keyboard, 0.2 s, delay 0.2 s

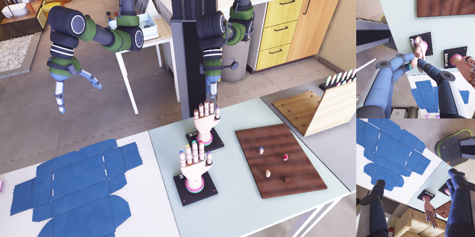R -378 439 576, 0 100 1, 57 0 82, 126, tips 0 -75 146, 12 74 147, -12 74 147. L 76 516 636, 1 99 12, -1 12 -99, 4, tips 0 10 145, 12 -11 146, -12 -11 146. Base. Camera 792, -7 71 70, 100 10 0

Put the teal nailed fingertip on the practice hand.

L> a1 x4
